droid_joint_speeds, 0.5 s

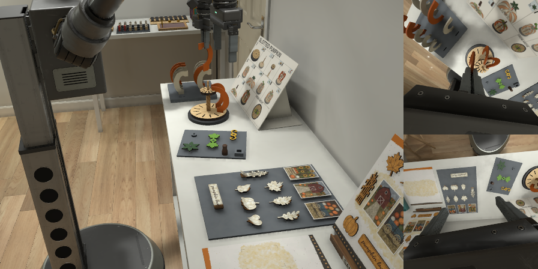R joints 150 40 -134 109 -78 40 146, 453 -358 442, 0 0 -100, 0 100 0, 110. L joints 120 20 -126 91 -65 27 0, 575 213 288, 0 0 -100, 38 -92 0, 3. Torso joints 790. Base. Camera 81 -1386 783, 25 84 -48, 96 -29 -2

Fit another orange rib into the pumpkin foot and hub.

[0.00, 0.00, 0.00, -0.01, 0.00, 0.01, -0.01, 0.00, 0.04, -0.23, -0.01, 0.04, 0.13, 0.05, -1.48, 1.00, -0.002, 0.000, 0.000, 0.000]
